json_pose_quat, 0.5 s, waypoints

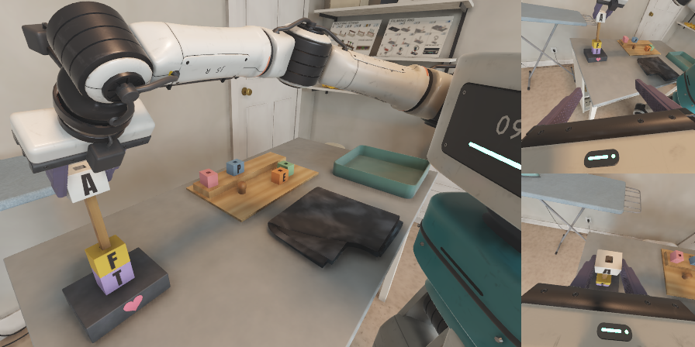R 687 -91 1065, 56 -44 -70, -61 -79 0, 53. L 420 324 1051, 29 -82 -50, -80 -49 33, 128. Base. Camera 404 257 1254, 1 -90 -44, -100 -2 2
{"right": {"position": [0.687, -0.091, 1.065], "rotation": [0.127, 0.873, -0.298, 0.364], "gripper": 0.053}, "left": {"position": [0.420, 0.324, 1.051], "rotation": [0.363, 0.792, -0.350, 0.345], "gripper": 0.128}, "base": [0.000, 0.000, 0.000]}

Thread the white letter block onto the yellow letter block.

{"right": {"position": [0.687, -0.091, 0.985], "gripper": 0.039}}
